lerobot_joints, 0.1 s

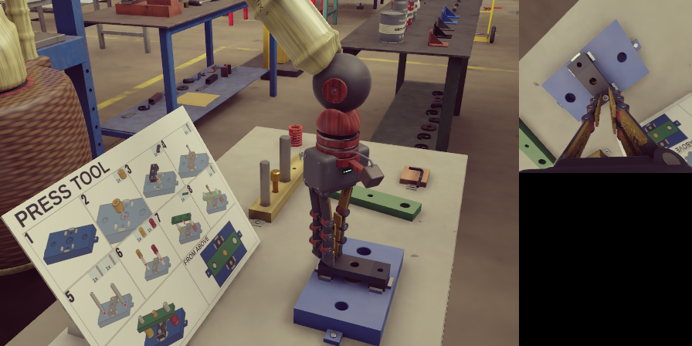R joints 3 48 27 63 0 43 -144, 735 -38 77, -1 0 -100, -62 -78 1, 15. Torso joints 358. Base. Camera 867 -752 567, -30 85 -44, 94 33 -1
{"j1.pos": 3.1, "j2.pos": 47.9, "j3.pos": 27.1, "j4.pos": 62.6, "j5.pos": -0.2, "j6.pos": 42.7, "j7.pos": -144.3, "grip.pos": 11, "t1.pos": 357.8, "forward.pos": 0.0, "left.pos": 0.0, "turn_left.pos": 0.0}

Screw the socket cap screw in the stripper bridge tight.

{"j1.pos": 3.1, "j2.pos": 47.7, "j3.pos": 27.3, "j4.pos": 62.9, "j5.pos": -0.3, "j6.pos": 42.2, "j7.pos": -165.7, "grip.pos": 6, "t1.pos": 357.8, "forward.pos": 0.0, "left.pos": 0.0, "turn_left.pos": 0.0}
